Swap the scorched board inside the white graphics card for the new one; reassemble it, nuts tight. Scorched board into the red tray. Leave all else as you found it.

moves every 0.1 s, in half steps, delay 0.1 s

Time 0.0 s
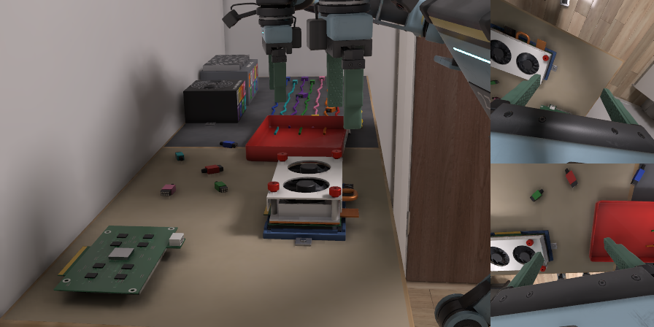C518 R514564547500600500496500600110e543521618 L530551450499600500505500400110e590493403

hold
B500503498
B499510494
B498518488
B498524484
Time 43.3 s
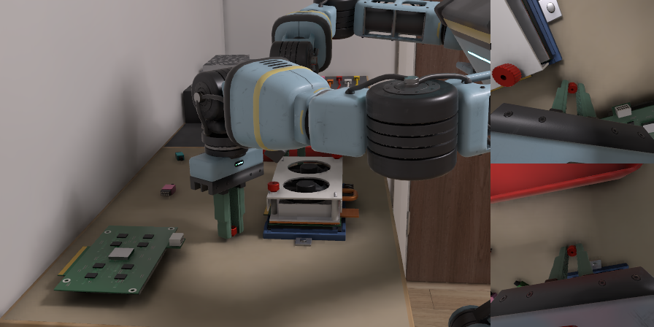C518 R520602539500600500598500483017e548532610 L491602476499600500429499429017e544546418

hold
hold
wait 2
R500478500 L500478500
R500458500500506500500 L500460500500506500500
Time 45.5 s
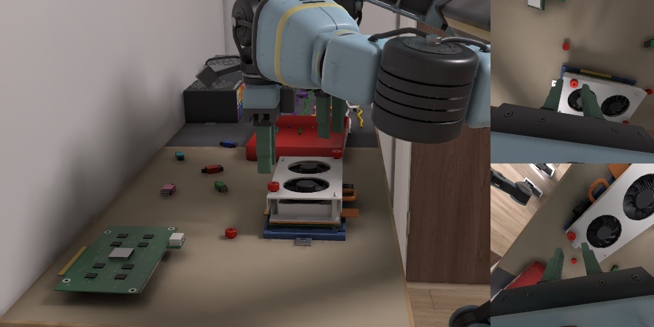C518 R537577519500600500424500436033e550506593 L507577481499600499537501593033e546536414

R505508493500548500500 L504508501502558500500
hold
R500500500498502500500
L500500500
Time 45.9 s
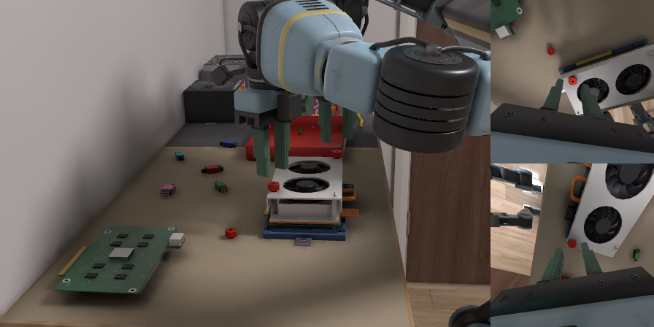C518 R538578518500600500408500460033e550505592 L508578482499600500567501574033e546537414

hold
R500502500 L500502500
R500514500 L502516500
R500528500 L502528500e501508496
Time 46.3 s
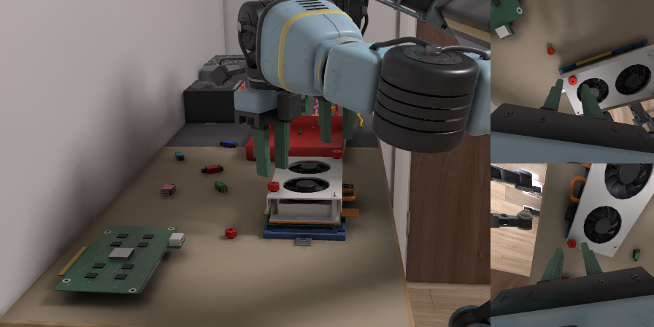C518 R538578518500600500408500461033e550505592 L508578481499600500567501574033e546537414

R500532500 L500530500e501508496
R500528500 L500526500
R500518500 L500518500
R500510500 L500510500
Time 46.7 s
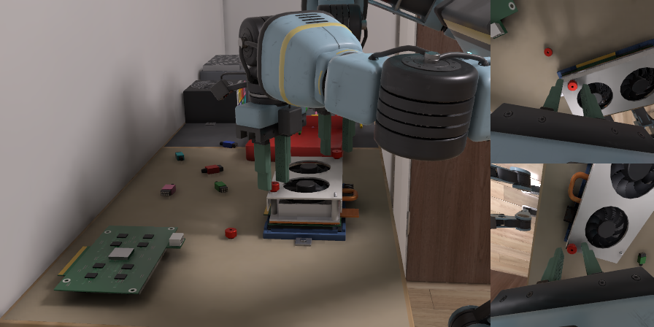C518 R538585518500600500408500461033e549508592 L509585482499600500567501575033e546540413

hold
L500502500
R500500500500500500476 L500502500500500500476
hold
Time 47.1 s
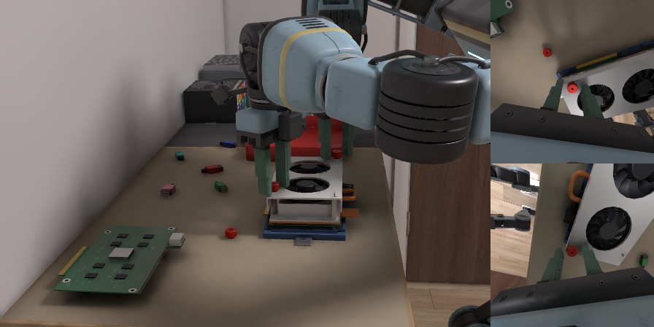C518 R538586518500600500408500460033e549509592 L509586482499600500567501575033e546540413

L500500500
hold
hold
hold
R500500500502454500500 L500498500498454500500
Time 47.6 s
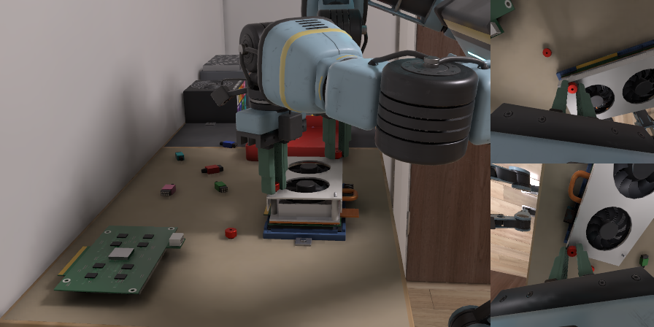C518 R538586518500600500408500460016e549509592 L509586482499600500567501575016e546540413

R500500500502408500500 L500498500498408500500
R500500500500390498500e493520507 L498498500500390500500e500496500
R500500500500390498500 L498498500500390500500
R500500500500390500500 L498498498500390500500
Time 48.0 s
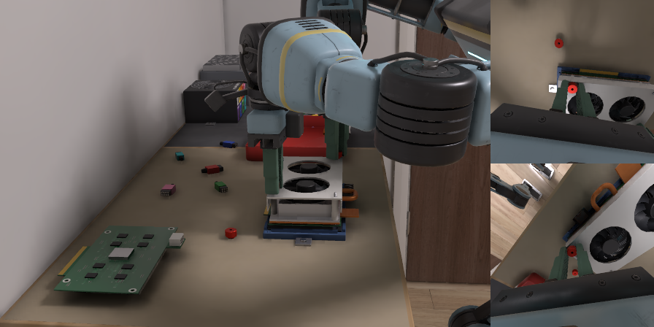C518 R538586518500600500451500413016e547513593 L509586482499600500507500600016e546540413

R500500500500390500500 L500498498498390500500
R500500500502390500500e494518503 L500498498498390500500e500496500
R500500500502390500500 L500498498498390500500
R500500500502390498500 L500498498498388500500
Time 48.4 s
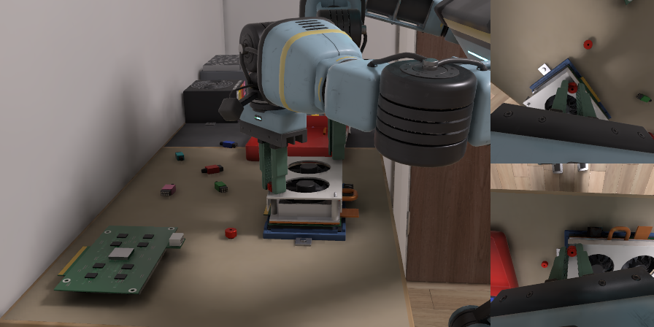C518 R538586518500600500522500402016e546517594 L509586482499600500439499579016e546540413

R500500502502390498500e496512503 L500498498500390500500e500496498
R500500502500390500500 L500498498500392500500
R502500500500390500500 L500498498498390500500
R500500500500390500500 L500498498498388498500
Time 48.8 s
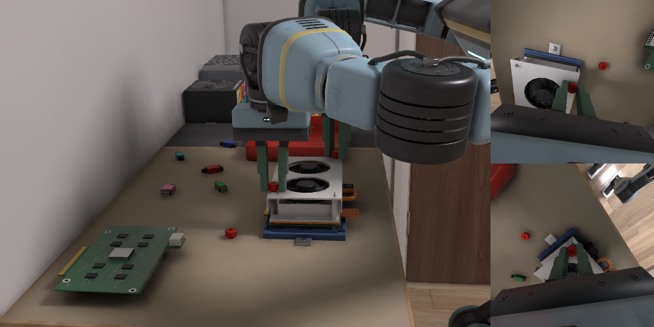C518 R538586517500600500587500451016e545520594 L509586482499600500400499508016e546540413

R500500500500390500500 L500498498500390500500e500496500
R500500502502390500500 L502500498500390500500
R500500500502390500500e498510498 L502500498500388500500
R500500500502390500500 L502500498500390498500
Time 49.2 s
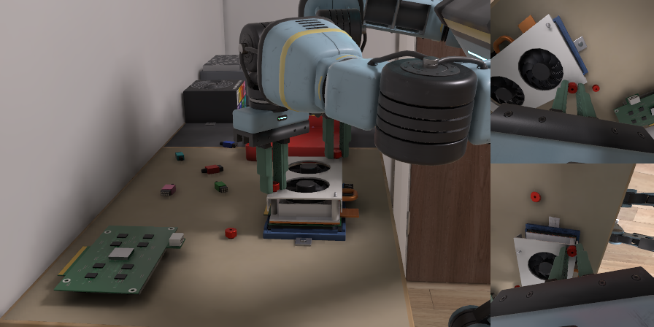C518 R538586517500600500591500542016e544525595 L508586482498600500435499424016e546540413

R500500500502390500500 L502500498500390498500
R500500500500390498500e498508500 L502500500500390500500e500496500
R500500500500390498500 L502500500500390500500
R500500500502390500500 L502500500500390498500
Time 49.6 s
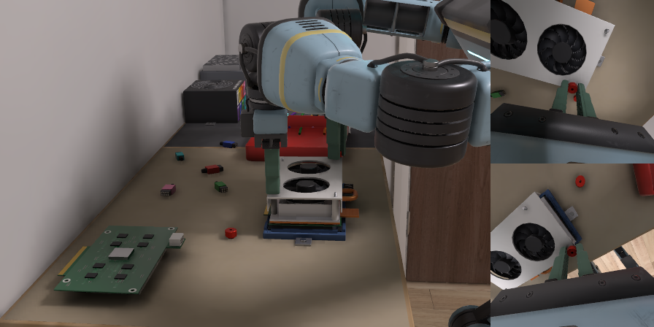C518 R538586518500600500530500595016e544527595 L508586482498600500513500401016e546540413

R500500500502390500500 L502500500500392498500e500498500
R500500500500390500500 L502500500500390500500
R500500500500390500500 L502500500500390500500
R500500500502390500500e499502496 L502500500500390500500
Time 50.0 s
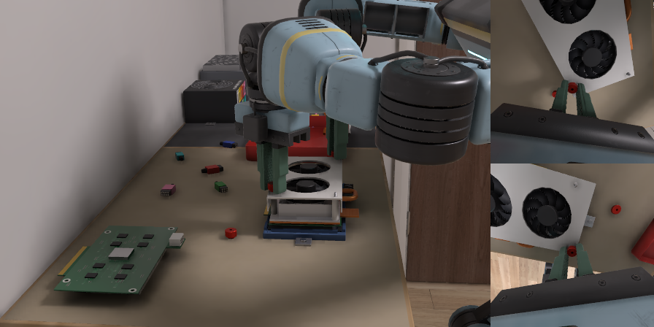C518 R538586518500600500449500586016e544530595 L508586482499600500582501443016e546540413

R500500498502396500500 L502500502500396500500
R500500498500436500500 L500500502500436500500
R500500498500478500500 L500500502500480500500
hold
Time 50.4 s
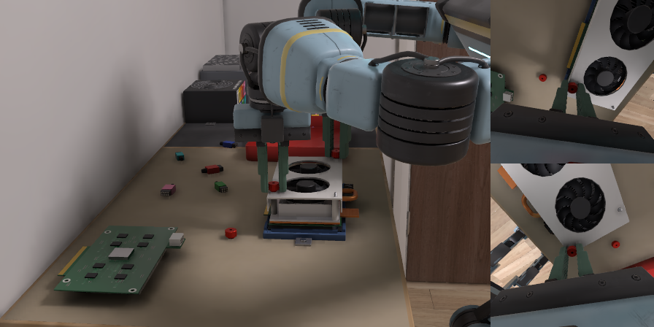C518 R538586518500600500410500543016e544531595 L509586482499600500600501499016e546540413

L500500502500500500500
hold
R500500498500502500510 L500500502500502500510
hold
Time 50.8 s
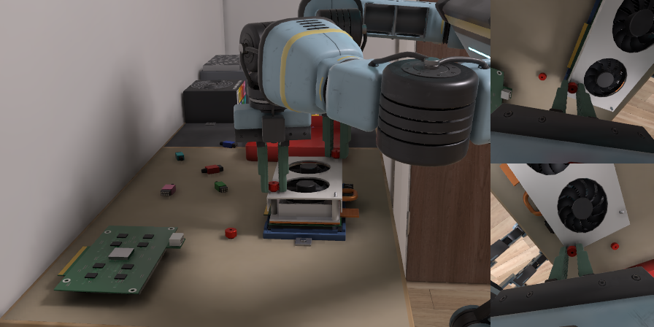C518 R538586518500600500409500542016e544531595 L509586482499600500600501500017e546540413

L500500500
hold
R502500500500508500500 L500498500500508500500
R500500502500546500500 L500498500500546500500
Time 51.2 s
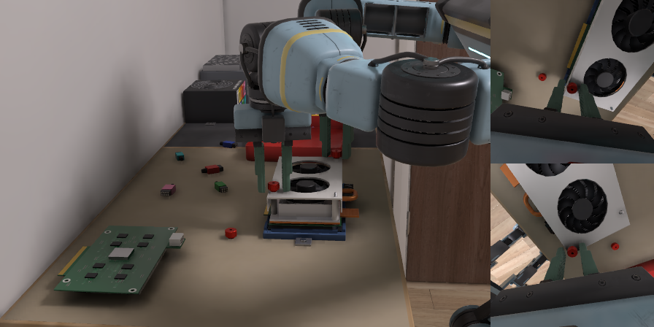C518 R538586517500600500410500545026e544530595 L509586482499600500600501497026e546540413

R500500502500588500500 L500500500500588500500
R500500500500606500500 L500502500500606500500e500496500
R500500500500608500500 L500500500500608500500
R500500500498610502500e502484502 L498498500500610500500
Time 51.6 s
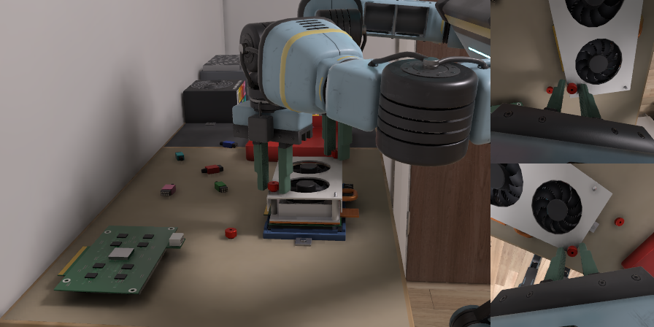C518 R538586518501600500463500593026e544530595 L509586482499600500572501431026e546540413

R500500500498612502500 L500500500500610500500
R500498500500612500500 L500500500500610500500e500496500
R500500500500610500500 L500502500500610500500
R500500500500608500500 L500500500500610500500
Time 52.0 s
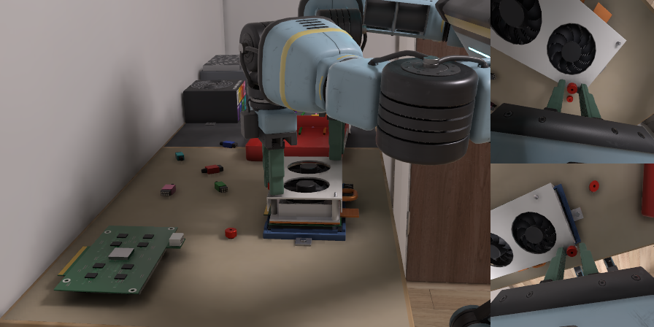C518 R538586518500600500536500593026e544527595 L509586482499600500507500400026e546540413

R500500500498608500500 L500500500500610500500e500498500
R500500498498610500500 L500500500500610500500
R500500500500612500500e502486500 L500500500500610500500
R500500500500610500500 L500500500500610500500
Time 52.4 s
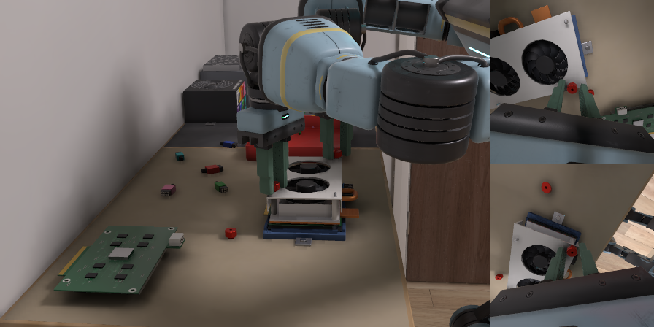C518 R538586518501600500596499526026e544525595 L509586482499600500424499435026e546540413

R500500500500610502500 L500500500500610500500e498496502
R500500500500610500500e504482497 L500500500500610500500
R500500500500610500500 L500498500500610500500e500494500
R500498500500610502500 L500500500500610500500
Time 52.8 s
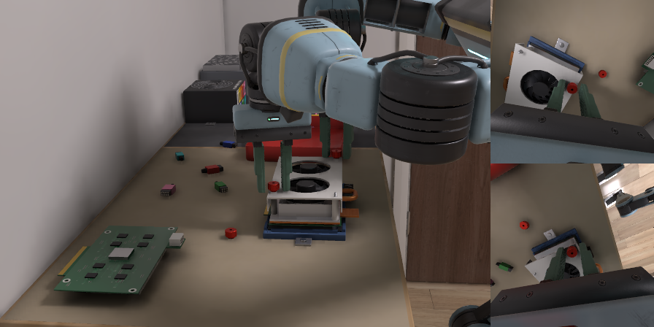C518 R538586518501600500584499446026e545521594 L509586482499600500401499513026e546540413

R500498500500610502500 L498498500502610500500
R502504500498610500500 L502504500500610500500
R500500500498610500500 L500500500500610500500e500496500
R500500500500610500500 L500500500500610500500
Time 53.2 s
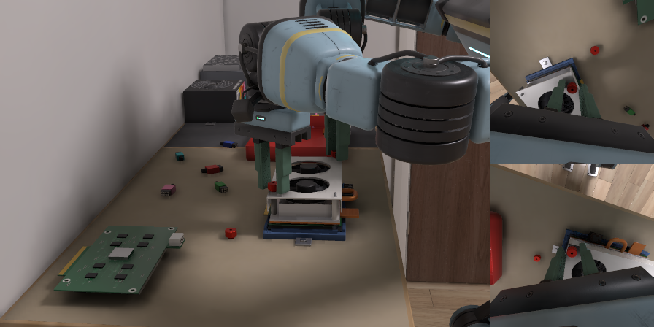C518 R538586518500600500516500401026e546518594 L509586482499600500444500583026e546539413

R500498500500610500500 L500500500500610500500
R500500500500610500500 L500500498500610500500e500498500
R500500500500610500500 L500500500502610500500
R500500500500610500500 L500500500502610500500
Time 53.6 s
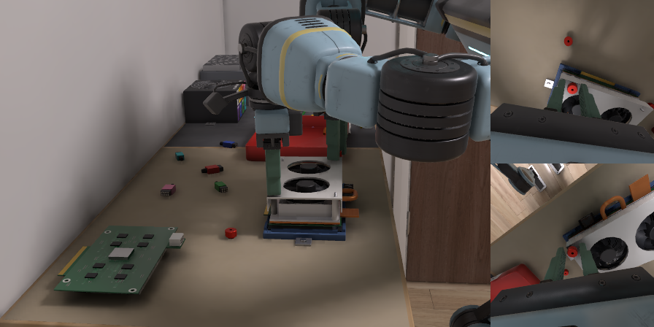C518 R538586518500600500438500422026e546515593 L508586482499600500523500597026e546539413

R498500500500602500500e505478495 L500500500500604500500e498496500
R500500500500564500500 L500500500500564500500
L500500500500522500500
hold
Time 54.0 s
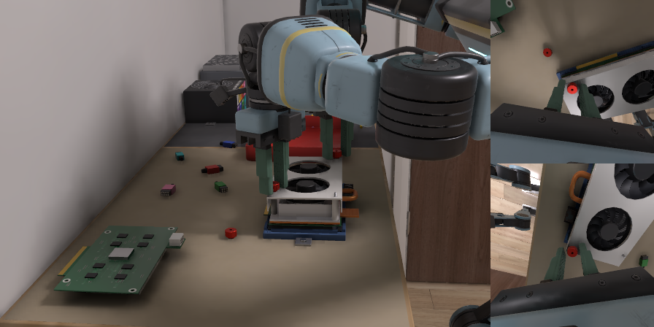C518 R538586518500600500408500461026e547512592 L509586482499600500567501574026e546539413

R500500500500500500483 L500500500500500500483
hold
hold
R500500500
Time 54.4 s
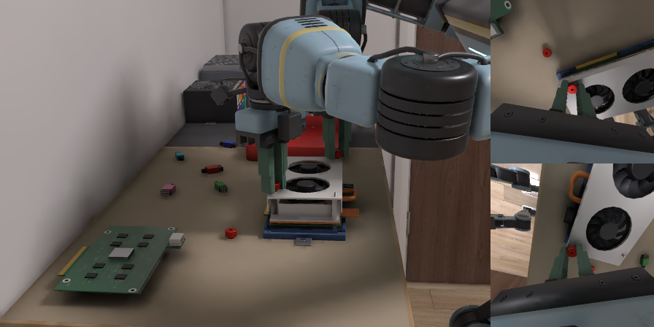C518 R538586518500600500408500461016e547512592 L509586482499600500567501574016e546539413

R500500500500492500500 L500500500500492500500
R500500500500454500500 L500500500500452500500
R500500500500412500500 L500500500500412500500
R500500500500394500500 L500500500500394500500e500498500
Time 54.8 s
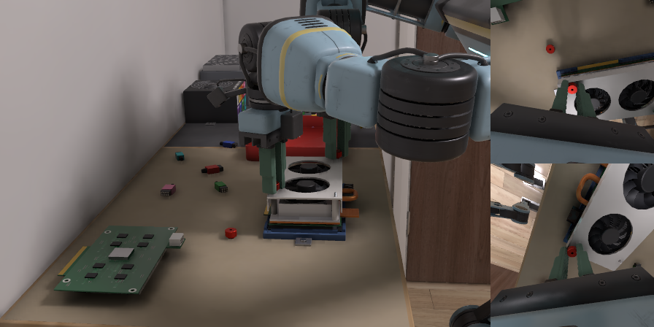C518 R538586518500600500427500432016e547514593 L509586482499600500538500593016e546540413

R500500500500390500500 L500500500498390500500
R500500500500390500500 L500500500498390500500
R500500500500390500500e496516503 L500500500500390500500
R500500500502390500500 L500500498500390500500
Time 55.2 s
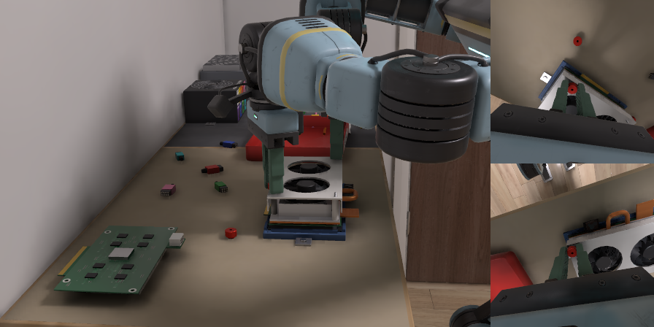C518 R538586518500600499502499400016e546518594 L509586482499600500456499590016e546540413

R500500500502390500500 L500500498500390500500e498496502
R500500500502390500500 L500500500498390500500
R500500500500390500500e498512498 L500500500498390500500
R500500500500390498500 L500500498500390500500
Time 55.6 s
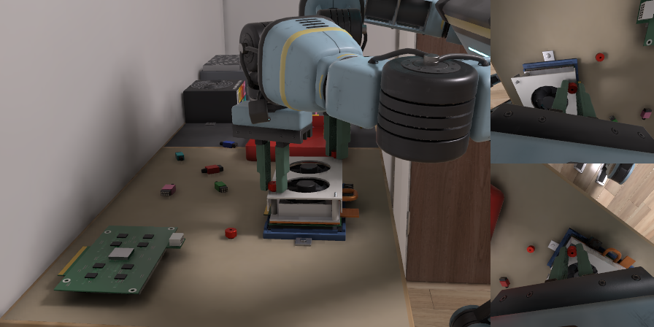C518 R538586518500600500568500426016e545521594 L509586482499600500408499538016e546539413

R500500500500390498500 L500500498500390500500e500498500
R500500500500390500500 L500500498500390500500
R500500500500390500500 L500500498500390500500
R500500500502390500500e498508498 L500500498500390500500e500498500
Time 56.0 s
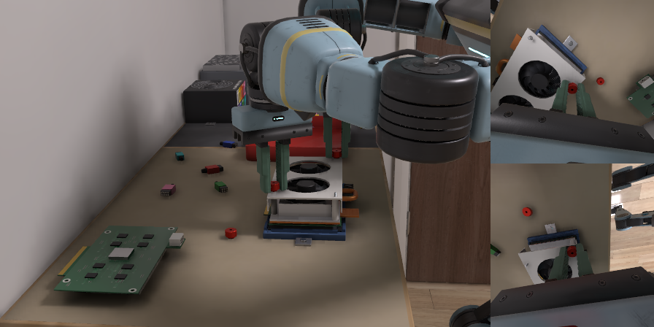C518 R538586518500600500599500511016e544525595 L509586482498600500415499448016e546540413

R500500500502390500500 L500500500500390500500
R500500500500390500500 L500500498500390500500
R500500500500390498500 L500500500500390500500
R500500500502390498500e500506498 L500500500500388500500e500496500
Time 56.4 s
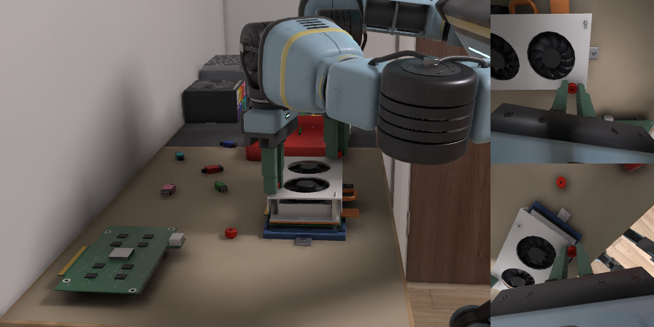C518 R538586518500600500558500581016e544528595 L509586482498600500481500402016e546540413

R500500500502388500500 L500500500500388500500
R500500500500390500500 L500500498500390500500
R500500500500390500500 L500500500500390500500
R500500500502390500500e500504498 L500500500500390500500e498498502
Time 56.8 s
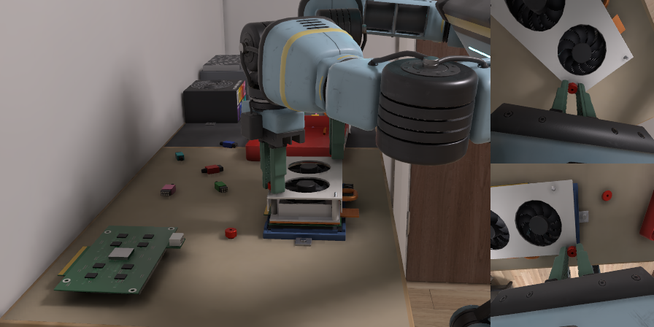C518 R538586518500600500489500599016e544529595 L509586482498600500552501415016e546540413

R500500500502390500500 L500500500500390500500
R500500500502390500500 L500500500500392500500
R500500500502398500500 L500500500500398500500
R500500500500438500500 L500500500500436500500e500496500
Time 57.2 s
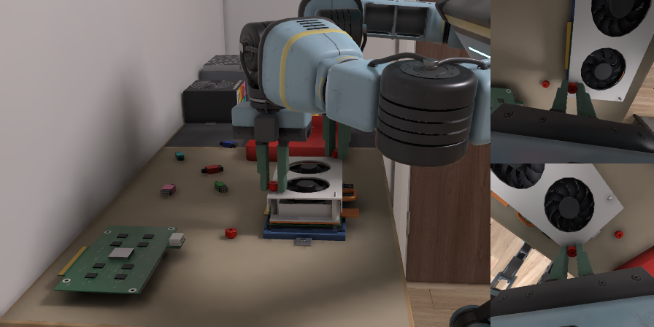C518 R538586518500600500419500558016e544531595 L509586482498600500598501481016e546541413

R500500500500478500500
hold
L500500500500500500500
R500500500500500500510 L500500500500500500510
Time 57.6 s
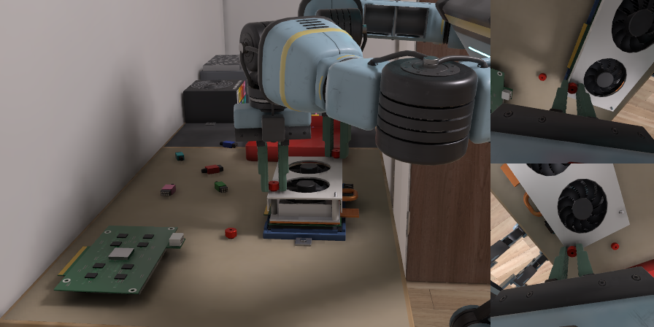C518 R538586518500600500409500542016e544531595 L509586482499600500600501499016e546540413

hold
hold
hold
R500500500500508500500 L500500500500508500500
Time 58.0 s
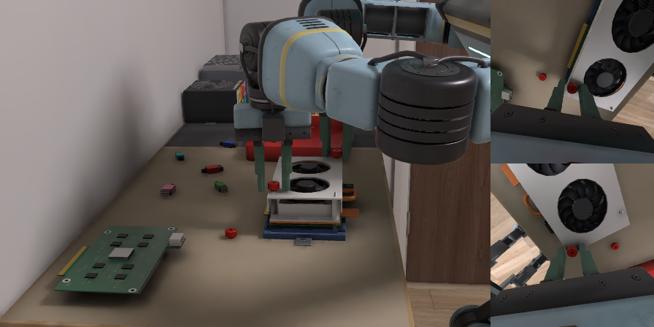C518 R538586518500600500409500542026e544531595 L509586482499600500600501499026e546540413

R500500500500548500500e500492502 L500500500500546500500
R500500500500588500500 L500500500500588500500e498498502
R502498500500606500500 L500498500500606500500
R500498500500610500500 L498498500500610500500
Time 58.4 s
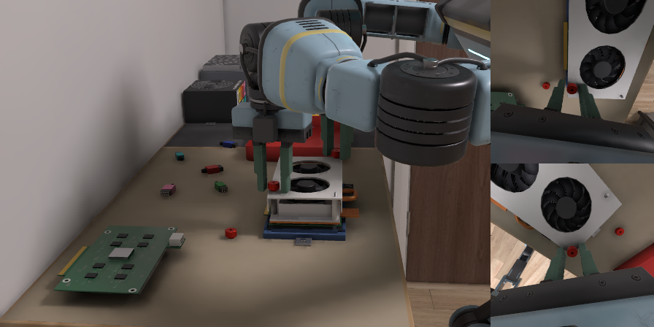C518 R538585518500600500437500577026e544530595 L508585482498600500590501456026e546540413

R500504500500610500500 L500504498500610498500e500500500
R498500500500610500500 L500500500500610500500
R500498500500610500500 L500498500500610500500
R502500500500610502500 L500500500500610500500e500496500
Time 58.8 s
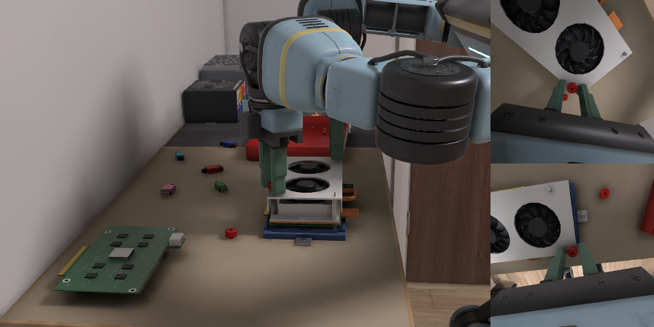C518 R538585518501600500515500599026e544528595 L508586482498600500528500404026e546540413

R500500500500610502500 L500500500500610500500
R500500500498610500500e502486502 L500500500500610500500
R500500500498610500500 L500502500500610500500
R500500500500610500500 L500500500500610500500e498496502
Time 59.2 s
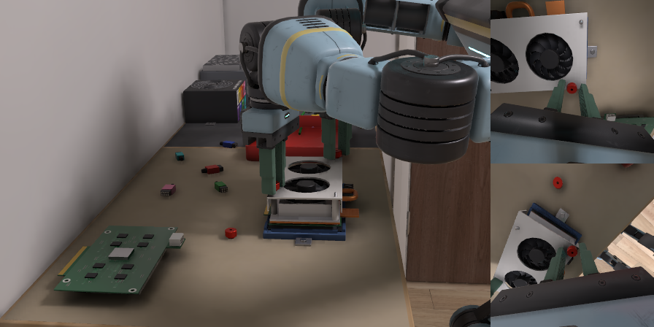C518 R538585517500600500584500555026e544526595 L508586482498600500447499415026e546540413

R500500500500610500500 L500500500500610500500
R500500500500610502500e502486502 L500498500500610500500
R500500500500610502500 L500500500500610500500
R500500500500610500500e504480497 L500500500500610500500
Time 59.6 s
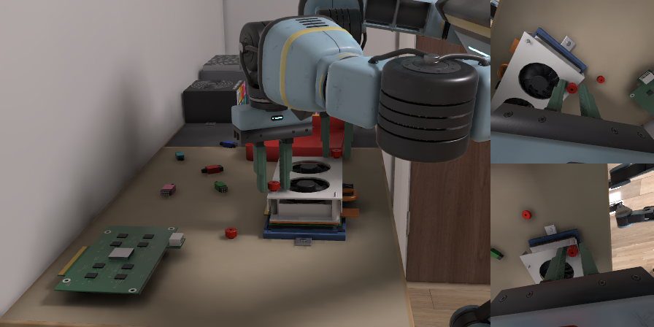C518 R538585518500600500597500475026e545524595 L508585482498600500402498482026e546539413

R500500500498612500500 L500502500500610500500e500498498
R500498500498610502500 L500498500500610500500
R500500500500608500500 L502498500500610500500
R500500498500608500500 L500500500500610500500e502498498
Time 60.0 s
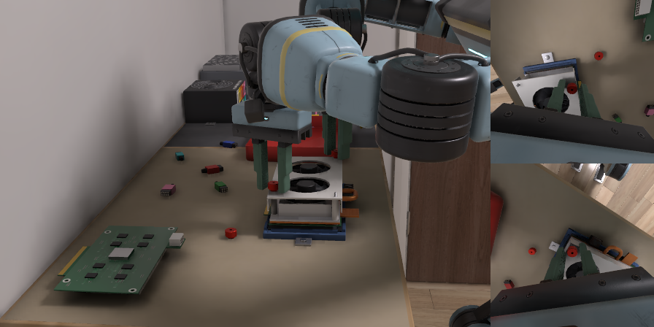C518 R538586518500600500536500407026e545520594 L509585482499600500428499569026e546540413

R500500500500610500500 L500502500500610500500
R500500502500610500500 L500500500500608500500
R500500500500610500500e506480497 L500500500500610500500e500498502
R500500500500610500500 L500500500500610500500
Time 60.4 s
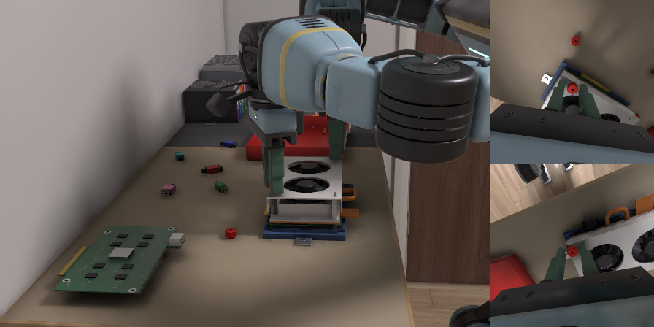C518 R538586518500600500456500410026e546516593 L509586482499600500503500600026e546539413

R500500500500610502500 L500500500500610500500
R500500500500602502500 L500502500500602500500e500498500
R500500500500564500500 L500500500500564500500
L500500500500522500500
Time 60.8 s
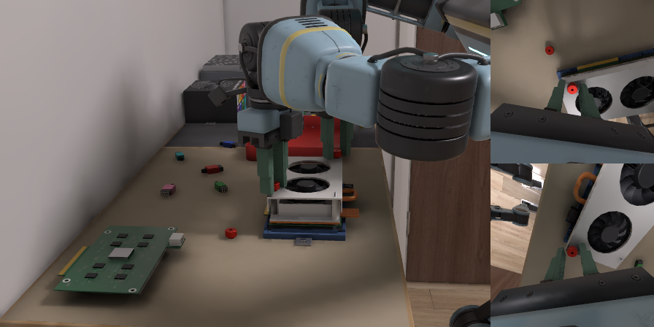C518 R538586518500600500409500459026e547513593 L509586482499600499566501575026e546539413

R500500500500504500500 L500500500
R500500500500500500483 L500500500500500500483
hold
hold
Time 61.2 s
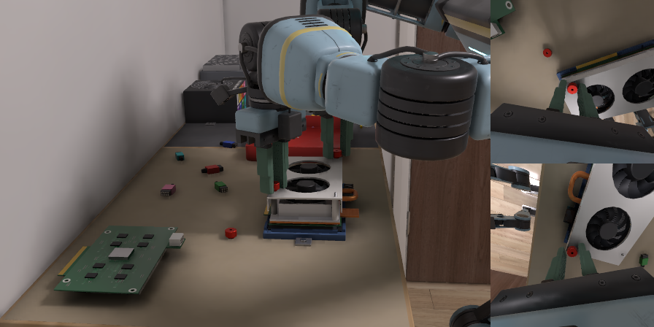C518 R538586518500600500408500461017e547513592 L509586482499600499567501574017e546539413

hold
R500500500500492500500 L500500500500492500500
R500500500500454500500 L500500500500452500500
R500500500500412500500e497514507 L500500500500412500500
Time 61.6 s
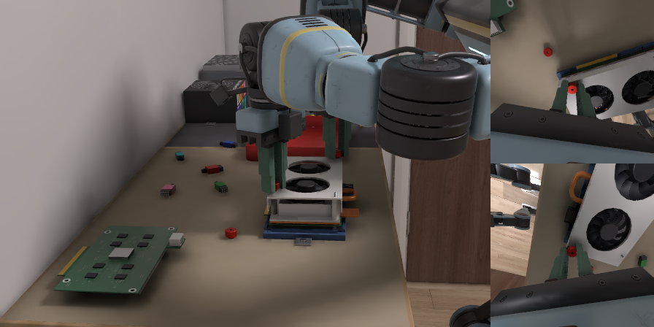C518 R538586518500600500415500447016e547514593 L509586482499600499555501584016e546539413

R500500500500394500500 L500500500500394500500
R500500500500392498500 L500500500500392500500e500496500
R500500500500390498500 L500500500500390500500
R500500500500390500500e498510502 L500500500500390500500
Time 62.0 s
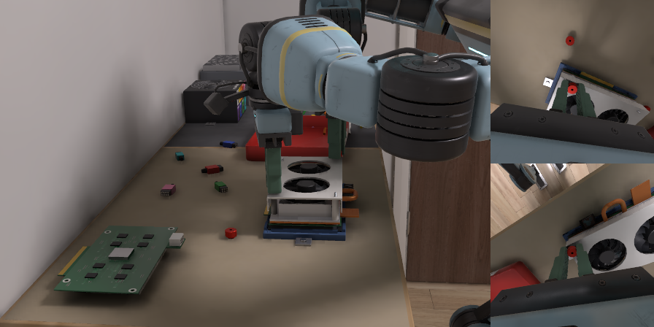C518 R538586518500600500470500405016e546517594 L509586482499600500487500599016e546539413

R500500500500390500500 L500500500500390500500
R500500500500390500500 L500500500500390500500e500496500
R500500500500390500500 L500500500500390500500
R500500500500390500500 L500500500500390500500
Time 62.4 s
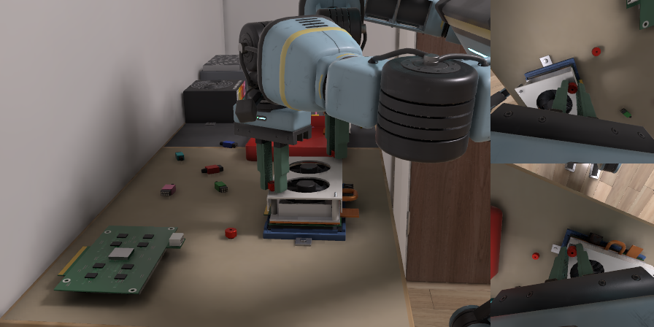C518 R538586518500600499560499420016e545521595 L509586482499600500412499548016e546539413

R500500500502390500500 L500500500500390500500
R500500500502390500500 L500500500500390500500e500496500
R500500500500390500500 L500500498500390500500
R500500500500390500500e498510502 L500500498500390500500
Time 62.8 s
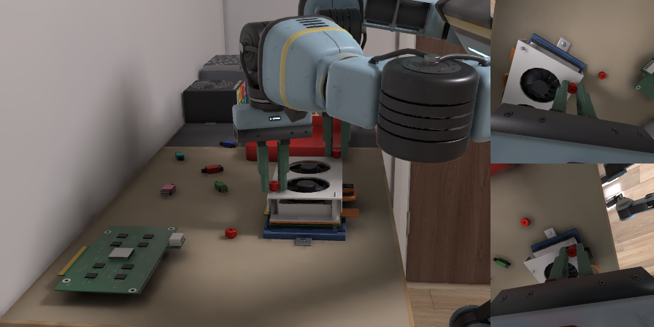C518 R538585518500600500600500491016e545524595 L509586482498600501406499467016e546539413

R500500500500390500500 L500500500500390498500
R500500500500390500500 L500500500500390498500
R500500500502390500500e498508498 L500500500500390500500
R500500500502390500500 L500500500500390500500e500500498
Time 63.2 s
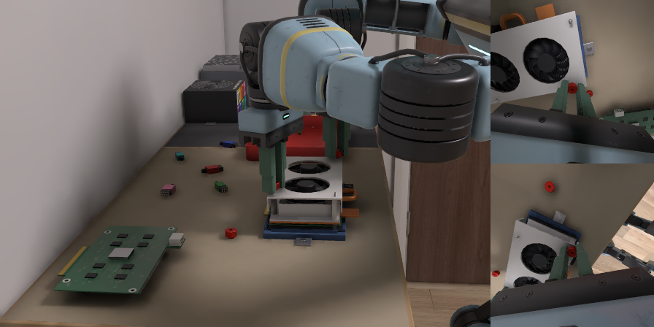C518 R538585518500600500573500568016e544526595 L509586482498600500462500408016e546540413

R500500500500390498500 L500500498500390500500
R500500500500390498500 L500500500500390500500
R500500500502390500500e499504496 L500500500500390498500
R500500500502390500500 L500500500500390500500
